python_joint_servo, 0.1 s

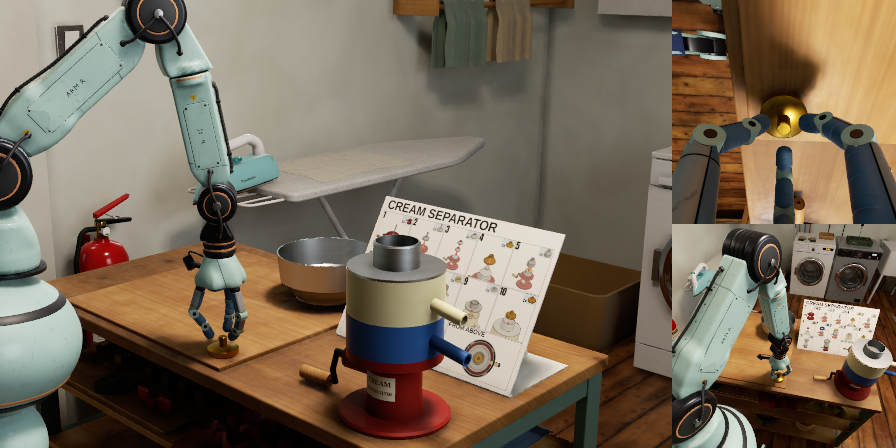R joints 26 37 128 13 10 -12, 327 -167 59, 1 0 -100, 89 -45 1, 34, tips 0 -24 147, 22 13 147, -22 13 147. Torso joints 312. Base. Camera -715 -1511 721, 68 68 -26, 71 -71 0
arm.servo_j([0.453, 0.651, 2.238, 0.228, 0.170, -0.214])
arm.gripper.move(0.034)
arm.move_thumb(0.000, -0.024, 0.147)
arm.move_index(0.022, 0.013, 0.147)
arm.move_middle(-0.022, 0.013, 0.147)
torso.move(0.312)
base.move(0.000, 0.000, 0.000)

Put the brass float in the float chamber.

arm.servo_j([0.452, 0.672, 2.237, 0.260, 0.150, -0.246])
arm.gripper.move(0.025)
arm.move_thumb(0.000, -0.018, 0.147)
arm.move_index(0.018, 0.011, 0.147)
arm.move_middle(-0.018, 0.010, 0.147)
